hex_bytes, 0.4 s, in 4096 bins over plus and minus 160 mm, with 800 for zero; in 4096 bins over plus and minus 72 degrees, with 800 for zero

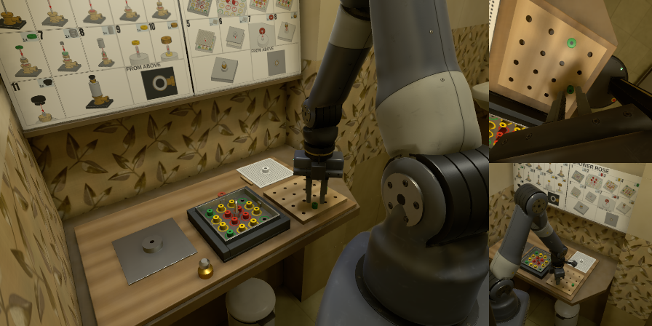R 158 434 620, 0 100 0, 98 -1 -20, 21. Base. Camera 492, -2 47 88, 100 5 0

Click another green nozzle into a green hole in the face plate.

8057FC8AE800800800CE5800800800
